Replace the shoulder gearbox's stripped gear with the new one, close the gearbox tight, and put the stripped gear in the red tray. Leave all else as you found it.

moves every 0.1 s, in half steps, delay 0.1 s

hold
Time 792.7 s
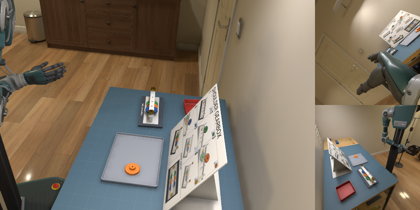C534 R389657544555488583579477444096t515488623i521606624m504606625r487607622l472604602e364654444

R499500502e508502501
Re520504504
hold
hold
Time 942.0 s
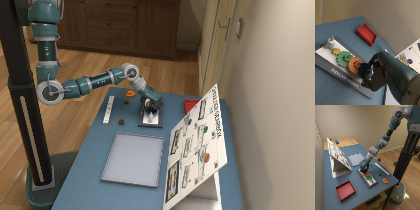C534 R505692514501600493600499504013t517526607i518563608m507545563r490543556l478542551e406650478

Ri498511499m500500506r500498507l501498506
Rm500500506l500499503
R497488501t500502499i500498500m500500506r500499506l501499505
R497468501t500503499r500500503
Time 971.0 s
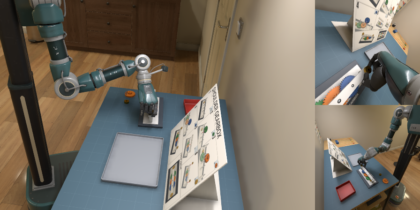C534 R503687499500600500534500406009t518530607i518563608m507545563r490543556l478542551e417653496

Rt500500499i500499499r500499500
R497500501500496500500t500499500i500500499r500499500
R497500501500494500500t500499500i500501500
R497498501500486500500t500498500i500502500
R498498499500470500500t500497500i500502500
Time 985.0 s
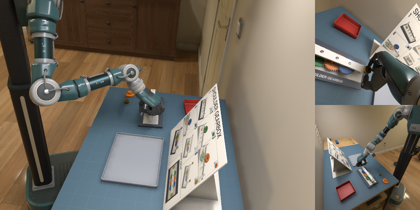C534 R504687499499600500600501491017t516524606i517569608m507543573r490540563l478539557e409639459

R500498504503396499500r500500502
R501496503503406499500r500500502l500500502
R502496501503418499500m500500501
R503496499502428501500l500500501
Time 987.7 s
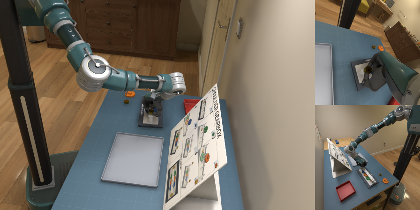C534 R504687501500600500431500572009t517529606i518563607m507543572r490540563l479539557e452617457

R498498499500566500500t501509497m500500497
R499498497500594500500m500500497r500500497l500500498
R499500497500610500500i502490496m500500497r500500497l500500498e429472431
R497500497501618498500
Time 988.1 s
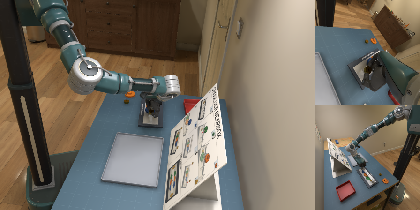C534 R505687500499600500465500594008t517530606i518563608m507543568r491540560l479540554e445616451

R497498497499614497500m500500497r499501498l500501498
R496498498501598498500
R496500498501582498500
R496500500501572498500m500501498r500501499l500501499e466492483
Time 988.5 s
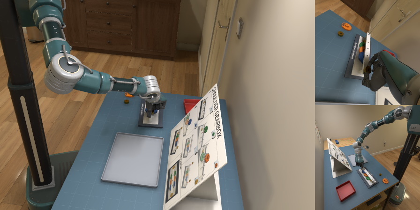C534 R505687500499600499539501592008t517530606i518563608m507543565r490541557l479540552e434607438

R495500502500570500500e454524496
R495500502500572500500
R495500502500574500500m500501499r500501499e438572524
R495500502498586499500
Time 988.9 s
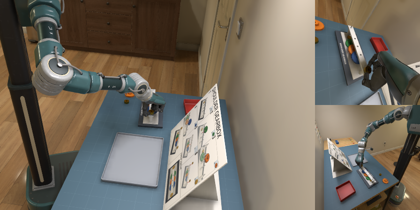C534 R505687499499600501578501562008t517530606i518563608m507544563r490542557l478541551e426609437

R495500502498604499500
R496500500498616499500
R494500500498620499500
R495500502496622498500
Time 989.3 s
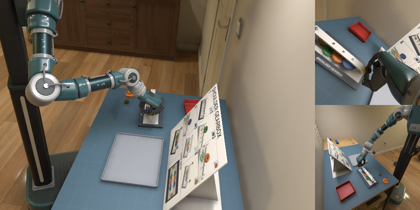C534 R504687499500600502599501490009t517530606i518563608m507545562r490542556l478541551e409638458

R495500502497622501500
R495500502497620501500e538562646
R496500505497618501500
R496498505497588501500
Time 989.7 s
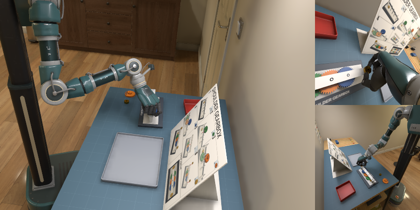C534 R503687499501600501567501426009t518530606i518563608m507545562r490542556l478541551e411650481

R497498503499544502500
hold
hold
R497500501499498502500t500507497i501491496
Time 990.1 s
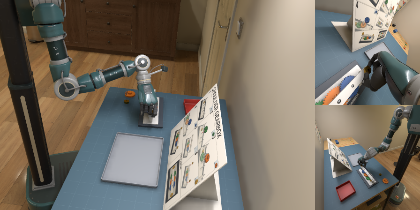C534 R503687499501600501533500406009t518530607i518563608m507545562r490542556l478541551e417653494

Rt500503498i500496498
R497500501499494502500t500499500i501500500
R497500501500488500500i501501500
R497500501500474500500t499498500i500501500e488494467
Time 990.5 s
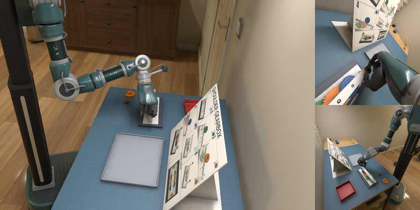C534 R503687499500600500535500406010t518529607i518564608m507545562r490542556l478541551e417653494

R499498502500456500500t499498500i499502500
R500498500500432500500t499496500i499504500
R500498500500412500500t499495500i499505500m500499505r500500503l500499501
R500498500500394500500t500497500m500498507r500499504l500498505e469446368
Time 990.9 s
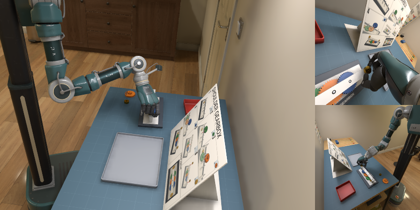C534 R503687499500600500560500420014t517526607i518566608m507545562r490542556l478541551e413651484

R502498501500382500500t500500499i500501499m500499508r500498507l500499504
R501498503503376499500m500500506r500499504l500499503
R500498504503376499500t500501500m499500505r500500503l501500502
R500496504503386499500r500500502
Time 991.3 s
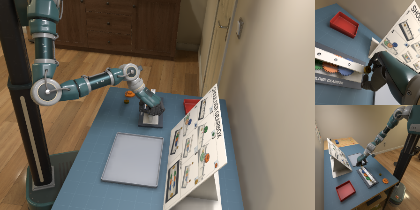C534 R504687499499600499599501485017t517524606i517569608m507543571r490541562l478540555e410638457

R500498504502398501500r500499503l500500502
R503496503504410502500r500500502l500500502
R502496501503420499500r500500502
R503496499503428499500l500500501
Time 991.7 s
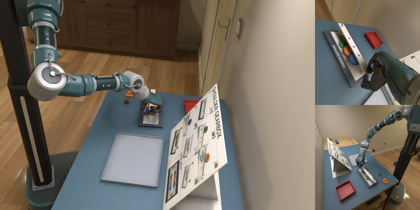C534 R504687500499600499583501555017t517524607i517569607m506543574r490540565l478540558e423613438

R500498500503432499500
R501496503502426501500l501500501
R498498504502418501500
R500496506503410499500
